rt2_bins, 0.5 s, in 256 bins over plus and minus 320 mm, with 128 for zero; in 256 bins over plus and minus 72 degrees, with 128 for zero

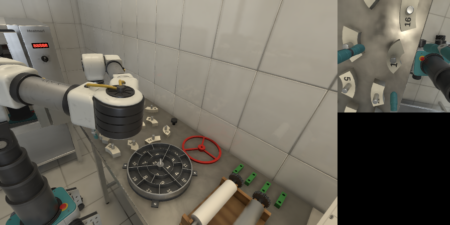R 326 -226 76, 0 0 -100, -88 48 0, 123, tips 0 -67 200, 59 34 200, -59 34 200. Base. Camera 6 -819 543, 70 50 -51, 61 -79 7

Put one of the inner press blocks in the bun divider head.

0 128 128 128 128 128 128 140 128 136 128 121 124 128 135 124 128 128 128 128
